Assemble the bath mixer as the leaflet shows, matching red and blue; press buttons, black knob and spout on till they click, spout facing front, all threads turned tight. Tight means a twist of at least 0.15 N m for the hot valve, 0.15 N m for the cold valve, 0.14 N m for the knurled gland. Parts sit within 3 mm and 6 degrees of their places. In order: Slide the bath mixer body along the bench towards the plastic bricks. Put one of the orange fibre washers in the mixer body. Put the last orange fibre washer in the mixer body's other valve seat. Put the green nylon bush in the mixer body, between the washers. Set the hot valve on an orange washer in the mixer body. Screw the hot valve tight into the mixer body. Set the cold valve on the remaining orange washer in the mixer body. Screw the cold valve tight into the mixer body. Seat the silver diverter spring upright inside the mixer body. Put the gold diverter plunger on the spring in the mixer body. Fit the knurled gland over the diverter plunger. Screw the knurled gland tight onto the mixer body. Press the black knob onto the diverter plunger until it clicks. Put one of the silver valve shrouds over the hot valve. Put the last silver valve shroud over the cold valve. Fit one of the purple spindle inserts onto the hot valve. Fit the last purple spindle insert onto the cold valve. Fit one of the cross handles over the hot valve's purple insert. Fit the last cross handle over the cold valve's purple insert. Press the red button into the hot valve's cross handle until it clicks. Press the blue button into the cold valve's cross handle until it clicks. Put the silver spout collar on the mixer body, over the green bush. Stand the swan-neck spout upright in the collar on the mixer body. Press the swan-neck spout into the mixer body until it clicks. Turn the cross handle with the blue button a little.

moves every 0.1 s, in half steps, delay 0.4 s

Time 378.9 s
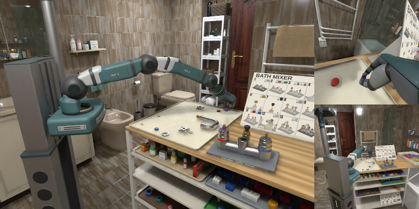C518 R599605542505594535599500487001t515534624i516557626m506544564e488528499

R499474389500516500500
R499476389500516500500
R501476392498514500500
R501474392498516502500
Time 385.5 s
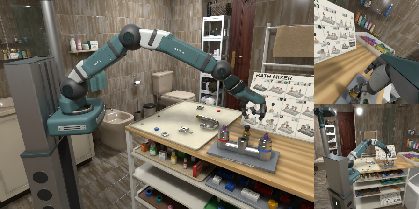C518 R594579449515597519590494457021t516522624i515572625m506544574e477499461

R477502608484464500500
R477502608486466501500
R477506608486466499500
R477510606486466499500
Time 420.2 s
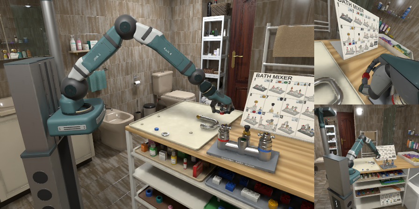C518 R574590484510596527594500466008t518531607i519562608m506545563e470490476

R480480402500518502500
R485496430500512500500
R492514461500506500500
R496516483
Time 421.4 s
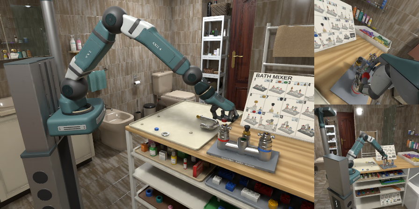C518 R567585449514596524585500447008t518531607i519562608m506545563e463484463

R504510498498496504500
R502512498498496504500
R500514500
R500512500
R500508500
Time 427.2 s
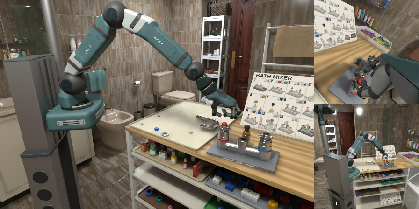C518 R567581449511597522587502450018t517524606i518570608m506543574e464479463

Re519478496
R498500500e516480498
Re512482497
Re510486497
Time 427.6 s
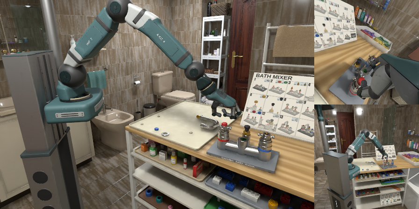C518 R567581449511597522587501450018t517524606i518570608m506543574e468474462

R500498500
Re504494498
hold
hold
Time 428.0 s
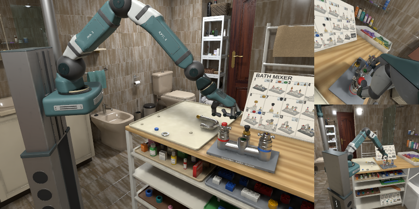C518 R567581449511597522587502450018t517524606i518570608m506543574e471470461

hold
hold
R489484507500498500500t499499500i499501500
R476472518498496500500
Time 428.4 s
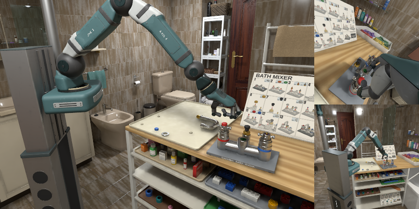C518 R567581449511597522587502450018t517524606i518570608m506543574e473469461

R452488535496490502500
R431518551494486501500
R420536558494484503500
R420538560494482503500
R420538560494482503500
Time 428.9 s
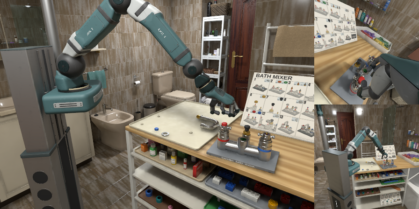C518 R565578450511597522587501451018t517523606i517571608m506543574e470466462

R419538562494480501500
R417538562494480501500
R419538562494480501500
R419538562496478504500
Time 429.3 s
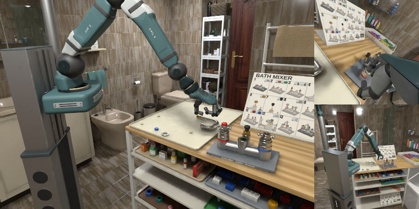C518 R549584461507598519592500461019t517523606i517571608m506543574e466461466

R419538564494478503500
R417538564494476501500
R417538564494476501500
R419538564494474501500
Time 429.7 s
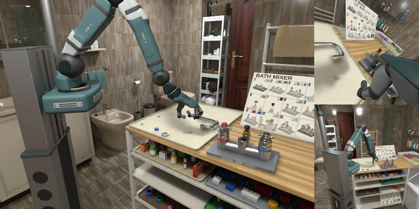C518 R532591473504599515597499475019t517523606i517571608m506543574e465460471

R419538564494472501500
R421538563494472501500
R428538557496474500500
R450536539498482500500
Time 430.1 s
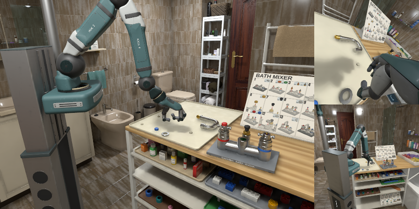C518 R515599485501599511600500492019t516523606i517571608m506543574e467461477

R472530523500490500500
R491518511500496500500
hold
R500500502
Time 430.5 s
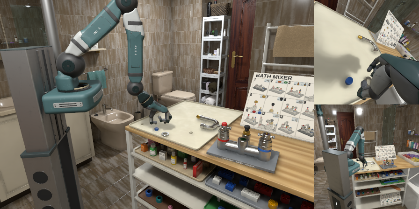C518 R499607497499600506599500512019t516523606i517571608m506543574e471467486

hold
hold
R499512508500498500500
R498524516500496500500
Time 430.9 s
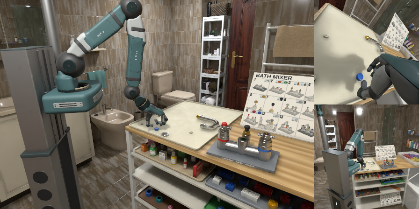C518 R496611500499600506599500517019t516523606i517571608m506543574e474471490

R499530514500496500500
R499526506
R498516500
hold
hold
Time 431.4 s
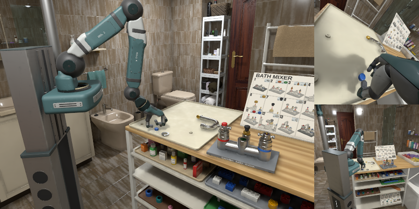C518 R496614502499600506598500518019t516523606i517571608m506543574e475474491

hold
Rt501505500i501495500
hold
Ri501495500
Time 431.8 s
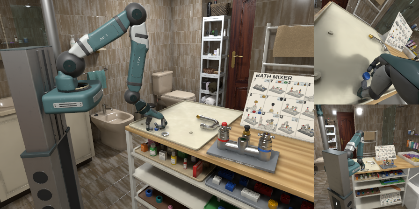C518 R496617502499600506598500519019t516523606i517571608m506543574e478477493

Ri500495500
Rt500501500i500495500
Rt499497500i500495500
Ri501495500
Rt500502499i500498499
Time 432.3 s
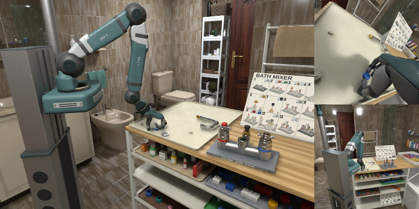C518 R496617502499600506598500519012t517527607i518566608m506543574e478477493

Rt501506498i501497497m500500497
Rt501505499i500499498
Rt501504499i501496499m500500497
Rt500503499i501495499m500500497
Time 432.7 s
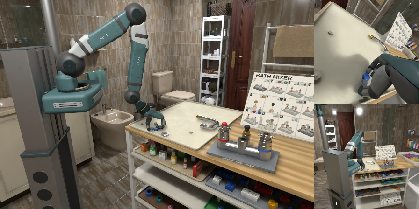C518 R496617502499600506598500519011t517526607i518561608m506543574e478477493

Rm500500497
Rm500500497
Ri501494497m500500497
R500496500t500503498m500500497
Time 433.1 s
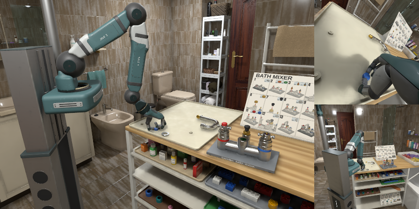C518 R496617502499600506598500519008t518529606i518562608m506544571e478477493

R500488500m500500497
R506476497500502500500i501493497m500500497
R517462488500506502500t499503498m500501498
R539454472500510500500m500501498
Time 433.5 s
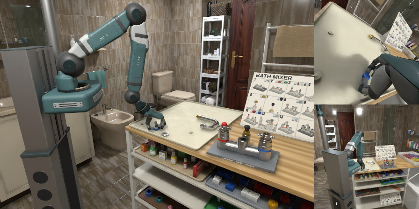C518 R496617502499600506598500519007t518530606i518562608m506544567e478477493

R563452454500516500500m500501499
R578452443500520500500t500504498i501492496
R582450440500520500500
R583450438500518500500
